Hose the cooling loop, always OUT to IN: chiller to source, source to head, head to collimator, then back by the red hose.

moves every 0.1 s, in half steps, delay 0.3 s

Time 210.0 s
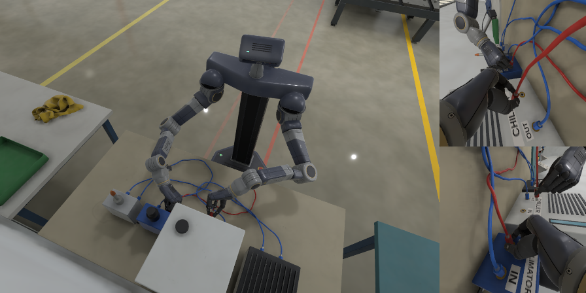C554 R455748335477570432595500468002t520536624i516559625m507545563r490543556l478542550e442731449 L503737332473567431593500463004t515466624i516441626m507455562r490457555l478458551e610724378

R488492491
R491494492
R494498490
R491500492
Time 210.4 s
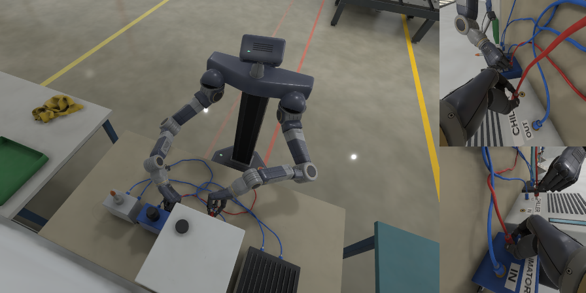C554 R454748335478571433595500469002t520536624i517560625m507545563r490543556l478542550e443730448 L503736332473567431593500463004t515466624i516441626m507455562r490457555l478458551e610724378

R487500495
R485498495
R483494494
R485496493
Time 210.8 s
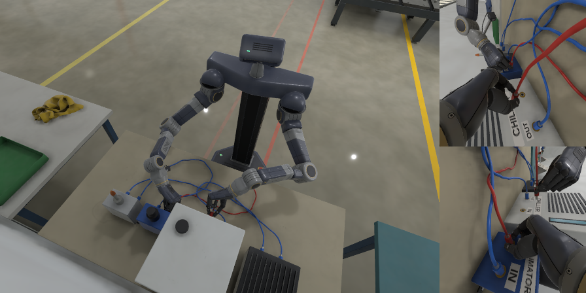C554 R454748335478571433595500469002t520536624i517560625m507545563r490543556l478542550e443731448 L503736332472567431593500463004t515466624i516441626m507455562r490457555l478458551e610724378

R490496492
hold
Rt495531485
hold
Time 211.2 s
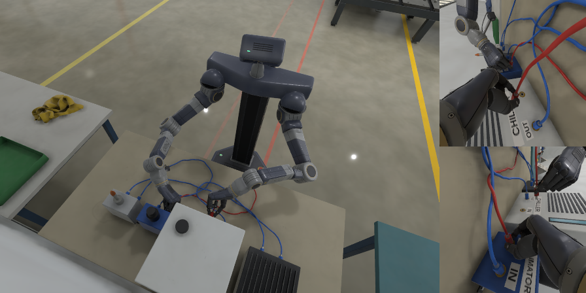C554 R454748335478571433595500469001t520536624i517560625m507545563r490543556l478542550e443730448 L503736332473567431593500463004t515466624i516441626m507455562r490457555l478458551e610724378

hold
R495498495
R502500498
R508500502
R511498504i506463479
R511498504
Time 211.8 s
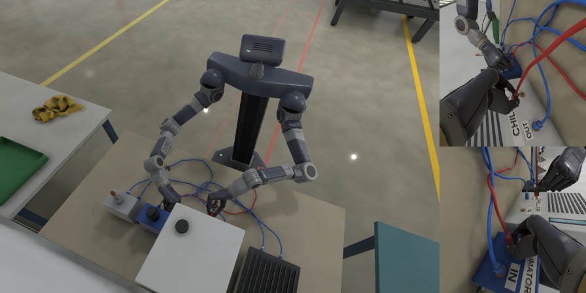C554 R454748335478570432595500469002t520536624i517560625m507545563r490543556l478542550e443731448 L503737332473567431593500463004t515466624i516441626m507455562r490457555l478458551e610724378

L503498503
hold
hold
R503498503t498526489i505473486
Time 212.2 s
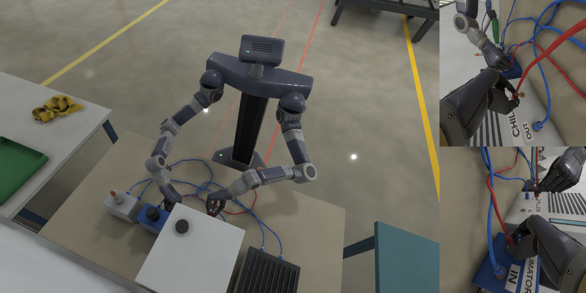C554 R455748335477570432595500468002t519535624i516558625m507545563r490543556l478542550e443732449 L503737332473567431593500463004t515466624i516441626m507455562r490457555l478458551e610724378

R502498502t498509497i501490496
Rt500499500i500501500
Rt500498500i500502500
Rt500497500i500503500
Rt499497500i500504500
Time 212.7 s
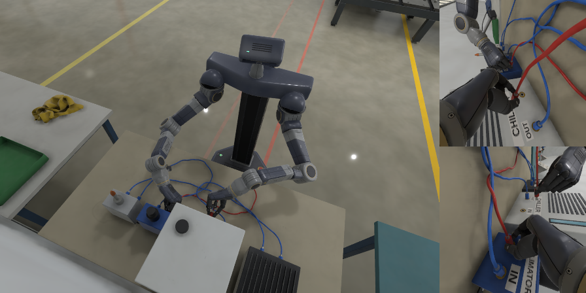C554 R455748335477570432595500468004t519534624i516559625m507545563r490543556l478542550e443732449 L503737332473567431593500463004t515466624i516441626m507455562r490457555l478458551e610724378

R502500509498502502500t497496500m500498503r500498504l501498502
R505500515496506501500t496498500m500499504r500499504l501498505
R506500518496508501500i499501500m499500506r500498507l500499504
R507500516496506501500m499500504r500500504l500499506
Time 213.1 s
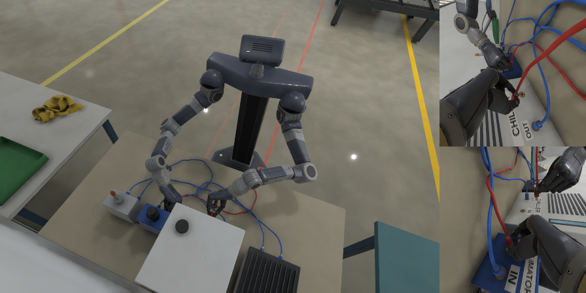C554 R455748335477570432595500468009t519530625i516563625m507545563r490543556l478542550e443732450 L503737332473567431593500463004t515466624i516441626m507455562r490457555l478458551e610724378

R506500510m500498505r500500503
Rm500498504r500500502l501499504e495496503
Rm500499504r500500502
hold
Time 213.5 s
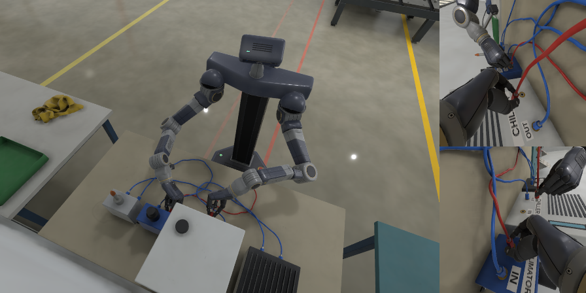C554 R456748338473567431593500464011t516528625i515565625m506544568r490541562l478539556e443736453 L503737332473567431593500463004t515466624i516441626m507455562r490457555l478458551e610724378

Rt499505500i500496500m500501503r500499502
Rt499506500
Ri501495500
Rt500501500i501495500
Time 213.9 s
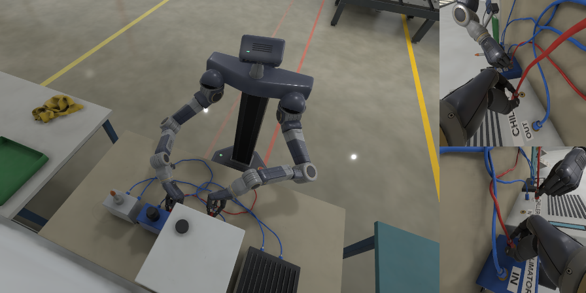C554 R456748338473567431593500464010t516528625i515565625m506542573r490541565l479539559e442735454 L503737332473567431593500463004t515466624i516441626m507455562r490457555l478458551e610724378

Ri500497500
Rt501514495i502488495m500500498r500500499l500501499
Rt503529489i504476489m500500497r500500497l500500498
Rt505538481i507468482l501500497
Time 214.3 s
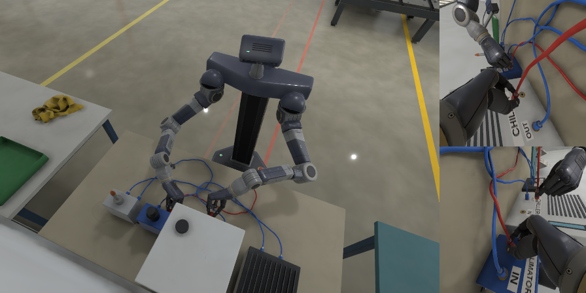C554 R456748339473567431593500464005t515532625i516560626m507543575r490540566l479539559e442735454 L503737332473567431593500463004t515466624i516441626m507455562r490457555l478458551e610724378

Rt505536483m500500497r500500497l501500497
R503498503500500502500t504535483m500500497r500500497
Rm500500497r500500497l501500498 Lt502487496
Rm500500497r500500497l500500498
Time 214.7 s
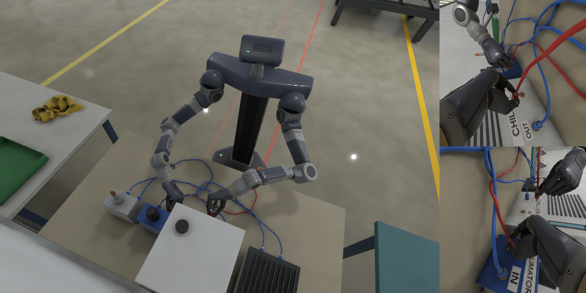C554 R456748338473567431593500464001t515535624i517559625m507543572r490540563l479539557e442735454 L503737332473567431593500463004t515466624i516441626m507455562r490457555l478458551e610724378

hold
Rm500500497r500501497l500500498
R498498498
R495496495m500500497l500501498
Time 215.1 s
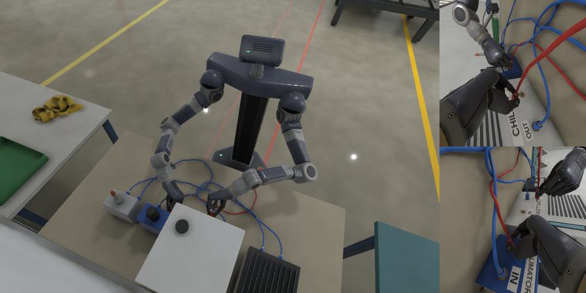C554 R456748339473567431593501464001t515535624i516559625m507543568r490540560l479539554e442735454 L503737332473567431593500463004t516467624i516441626m507455562r490457555l478458551e610724378

R491496492
R486496487m500501498r499501499
R483496486
R481496484m500501498l500501499
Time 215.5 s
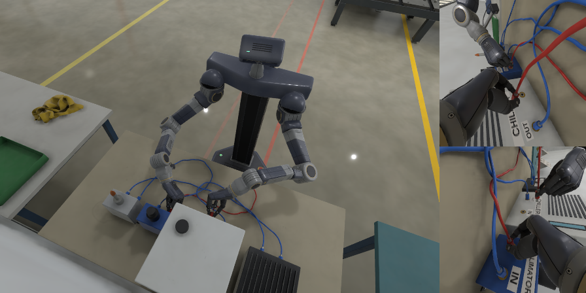C554 R456748338473567431593500464001t515535624i516559625m507544565r490541558l479540552e442734453 L503736332473567431593500463004t516467624i516441626m507455562r490457555l478458551e610724378

R481498484r500501499
R481498484
hold
hold
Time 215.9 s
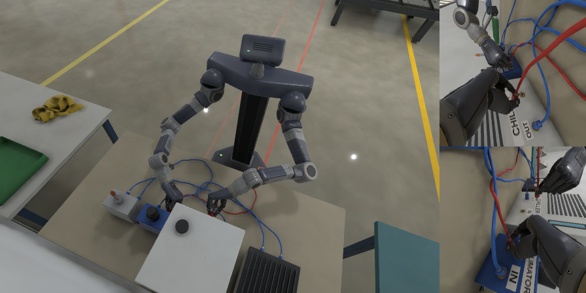C554 R455748337474568431594500465002t517535624i516559625m507545563r490542557l478541551e442733451 L503736332472567431593500463004t516467624i516441626m507455562r490457555l478458551e610724378

hold
R491498494
R498500500
R505500503
R509500506498502500500
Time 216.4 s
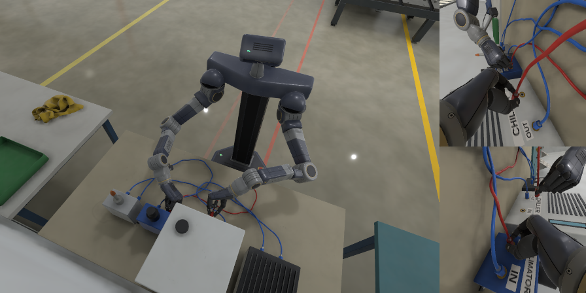C554 R455748337474568431594500465002t517536624i516559625m507545563r490542556l478541551e442733451 L503736332472567431593500463004t516467624i516441626m507455562r490457555l478458551e610724378

R509500506
hold
hold
R503498503t502519493i503483493 L499498504
